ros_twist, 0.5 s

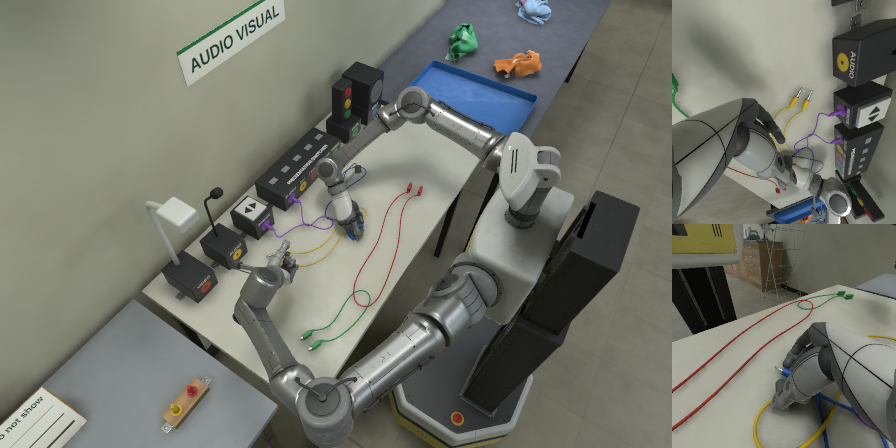R 485 -16 3, -44 -27 -86, -51 86 0, 10, tips 17 32 122, 18 70 123, 7 47 80, -10 44 71. L 564 272 156, 30 -95 -8, 3 -7 100, 11, tips 17 -31 122, 18 -71 123, 7 -47 80, -11 -44 71. Base. Camera 49 790 1206, 34 -51 -79, -83 -56 0

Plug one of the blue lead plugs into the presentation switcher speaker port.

right_twist: {linear: {x: 0.022, y: 0.018, z: 0.000}, angular: {x: 0.00, y: 0.00, z: 0.00}}
right_gripper: {position: 0.013}
right_thumb: {thumb_x: 0.000, thumb_y: -0.002, thumb_z: 0.003}
right_index: {index_x: -0.002, index_y: 0.003, index_z: 0.000}
right_middle: {middle_x: 0.000, middle_y: 0.000, middle_z: 0.000}
right_ring: {ring_x: -0.002, ring_y: 0.000, ring_z: 0.000}
left_twist: {linear: {x: 0.000, y: 0.000, z: 0.000}, angular: {x: 0.00, y: 0.00, z: 0.00}}
left_gripper: {position: 0.012}
left_thumb: {thumb_x: 0.000, thumb_y: 0.000, thumb_z: 0.000}
left_index: {index_x: 0.000, index_y: 0.000, index_z: 0.000}
left_middle: {middle_x: 0.000, middle_y: 0.000, middle_z: 0.000}
left_ring: {ring_x: 0.000, ring_y: 0.000, ring_z: 0.000}
cmd_vel: {linear: {x: 0.000, y: 0.000}, angular: {z: 0.000}}
